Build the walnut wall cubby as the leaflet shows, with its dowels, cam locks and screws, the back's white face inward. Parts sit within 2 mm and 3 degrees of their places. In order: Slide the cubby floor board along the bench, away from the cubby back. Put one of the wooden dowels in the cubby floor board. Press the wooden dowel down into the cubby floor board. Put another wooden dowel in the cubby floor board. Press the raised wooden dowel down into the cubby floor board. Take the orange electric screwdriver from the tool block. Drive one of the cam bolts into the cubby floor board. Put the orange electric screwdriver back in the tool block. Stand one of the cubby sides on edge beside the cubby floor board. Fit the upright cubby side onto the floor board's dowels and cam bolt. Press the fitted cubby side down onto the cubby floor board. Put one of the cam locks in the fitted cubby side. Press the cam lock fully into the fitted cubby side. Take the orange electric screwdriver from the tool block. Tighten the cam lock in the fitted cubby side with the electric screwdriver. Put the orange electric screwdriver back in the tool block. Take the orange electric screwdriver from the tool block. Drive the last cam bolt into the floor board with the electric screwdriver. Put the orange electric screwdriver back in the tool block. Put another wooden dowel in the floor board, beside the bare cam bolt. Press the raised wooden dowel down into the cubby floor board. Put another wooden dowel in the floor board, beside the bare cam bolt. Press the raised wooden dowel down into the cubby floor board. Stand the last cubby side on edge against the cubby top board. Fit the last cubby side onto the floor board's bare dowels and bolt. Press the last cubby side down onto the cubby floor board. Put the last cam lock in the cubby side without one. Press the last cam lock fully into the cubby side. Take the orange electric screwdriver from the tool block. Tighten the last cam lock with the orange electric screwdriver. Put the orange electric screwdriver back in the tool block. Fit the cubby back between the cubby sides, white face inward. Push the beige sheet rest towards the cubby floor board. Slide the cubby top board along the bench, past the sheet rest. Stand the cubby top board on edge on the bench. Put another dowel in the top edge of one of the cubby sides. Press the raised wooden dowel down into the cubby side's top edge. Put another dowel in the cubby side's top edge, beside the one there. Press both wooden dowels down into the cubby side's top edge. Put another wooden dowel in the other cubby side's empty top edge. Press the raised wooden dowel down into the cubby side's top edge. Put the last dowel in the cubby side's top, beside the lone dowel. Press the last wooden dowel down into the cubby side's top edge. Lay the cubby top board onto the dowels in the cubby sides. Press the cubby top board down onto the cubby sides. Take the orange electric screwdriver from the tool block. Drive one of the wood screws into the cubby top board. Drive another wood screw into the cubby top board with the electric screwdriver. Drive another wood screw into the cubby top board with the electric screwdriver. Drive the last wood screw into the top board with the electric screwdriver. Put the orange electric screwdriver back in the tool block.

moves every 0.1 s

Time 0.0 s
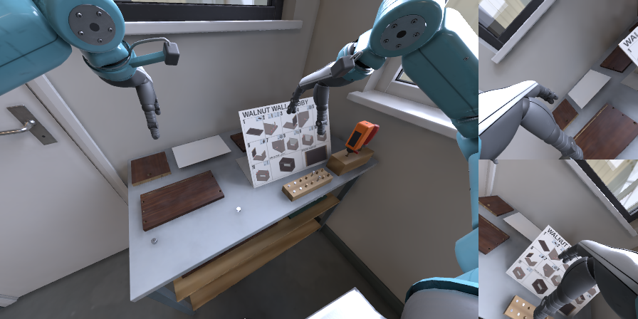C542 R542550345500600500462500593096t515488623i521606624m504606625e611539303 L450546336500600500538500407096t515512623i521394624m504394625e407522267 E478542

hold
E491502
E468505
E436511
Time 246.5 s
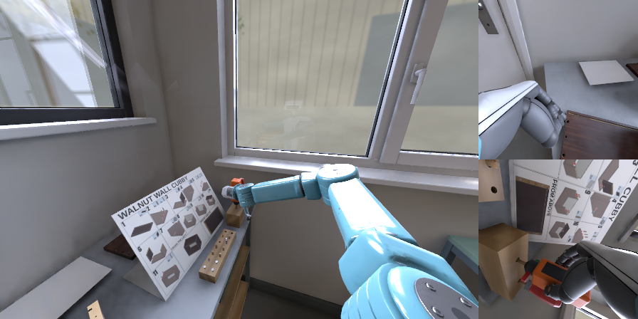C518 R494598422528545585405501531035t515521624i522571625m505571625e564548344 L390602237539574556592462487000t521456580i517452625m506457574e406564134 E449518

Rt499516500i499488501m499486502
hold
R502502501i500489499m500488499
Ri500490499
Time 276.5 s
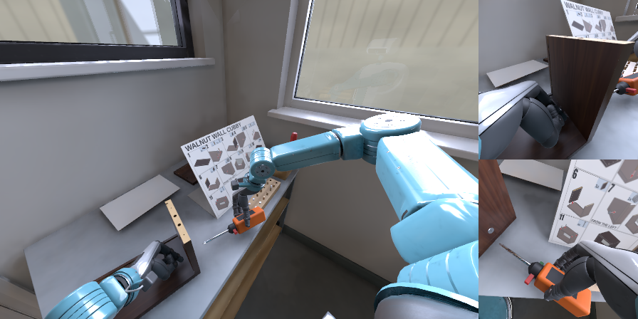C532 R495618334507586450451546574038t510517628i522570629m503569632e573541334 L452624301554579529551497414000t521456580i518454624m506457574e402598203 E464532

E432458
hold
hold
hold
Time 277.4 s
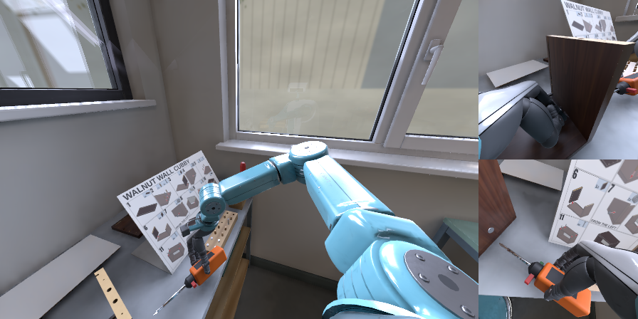C524 R471620329519587455434546560038t510517628i522570629m503569632e547543348 L435626287546579541570497429000t521456580i518454624m506457574e410601180 E450523

R514474509510495496500 L481482485497501505500
R519468511513494495500 L476481477494503508500
R520464513515493495500 L472479472492504510500
R521464515516492494500 L471478469491504511500e478468482
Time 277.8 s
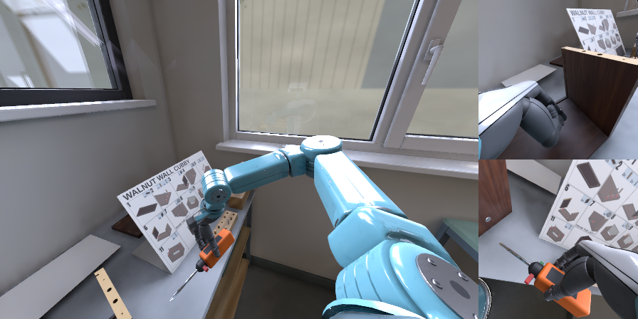C524 R478608335527592472432538562038t510517628i522570629m503569632e553539346 L426618278539586534568498427000t521456580i518454624m506457574e403592174 E450523

R519467518516492494500e512486496 L470478468491504512500e488480489
R517472520516492493500e510488496 L470478467491504512500e485469479
R515477524516492493500e509492497 L470479467491504512500e485462477
R514481526516492494500e508495497 L469478467491503512500
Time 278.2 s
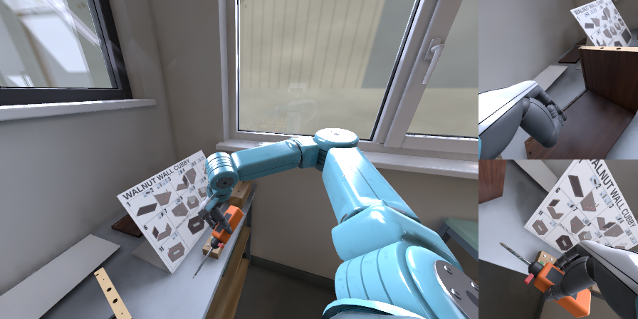C524 R486596344536593498427530562038t511517628i522570629m503569632e558534345 L412609264524595521564501423000t521456580i518454624m506457574e396579165 E450523

R512487528516492494500e507499498 L470479467490503512500
R510490530516492494500e505499498 L470479468491504511500
R509492532516492494500 L472480470491504511500
R510492532516492494500 L475482473492503510500
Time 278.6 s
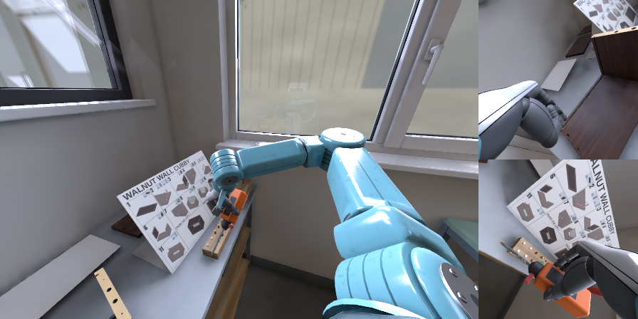C524 R491591358542588524422522559038t511516628i522570629m503569632e561534344 L399601250509599507560501420000t521456580i518454624m506457574e395568156 E450523

R510492531516493494500 L481486479494502508500
R510492531516493494500 L486490485496502505500
R509492532516492494500 L493495492497501503500
R509492533516492494500
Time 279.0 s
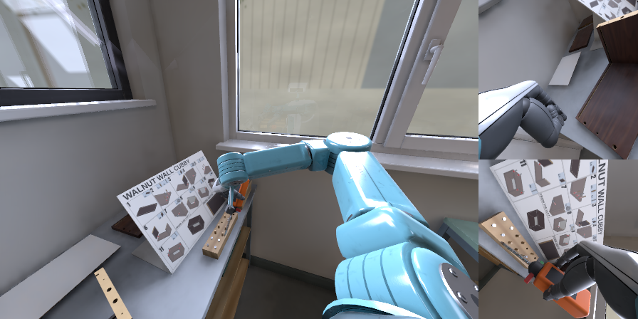C524 R495588371545577544418516555038t512516628i522570629m503569632e565537343 L393596243500600501558500418000t521456580i518454624m506457574e396563151 E450523

R508491535516492494500
R506490537516492495500
R504488540516492495500
R502487543516492494500
